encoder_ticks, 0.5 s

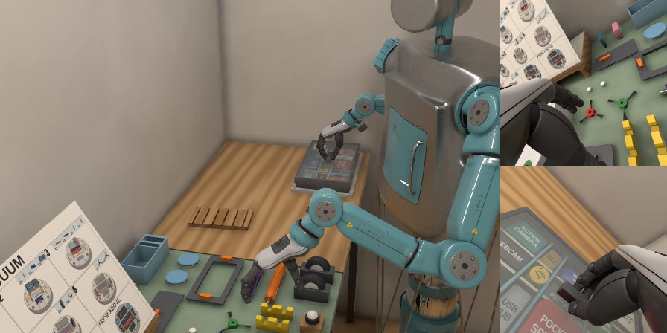R joints -54 7 51 127 49 -46 -6, 135 -508 845, 4 -3 -100, 88 -48 5, 8, tips 15 37 124, 23 60 125, 6 60 125. L joints 27 25 -20 107 17 -84 25, 523 240 906, 0 0 -100, -100 0 0, 96, tips 15 12 123, 21 -106 124, 4 -106 125. Torso joints 344. Base. Camera 758 1203 1668, -18 -89 -43, -98 21 -3
1439,2128,2633,3496,2606,1525,1979,8,15,37,124,23,60,125,6,60,125,2358,2334,1826,3267,2246,1097,2328,96,15,12,123,21,-106,124,4,-106,125,344,0,0,2048

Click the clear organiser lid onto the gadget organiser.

1432,2127,2640,3508,2610,1518,1986,0,17,61,114,21,47,121,6,48,120,2358,2334,1827,3268,2247,1096,2328,96,15,12,123,21,-106,124,4,-106,125,344,0,0,2048
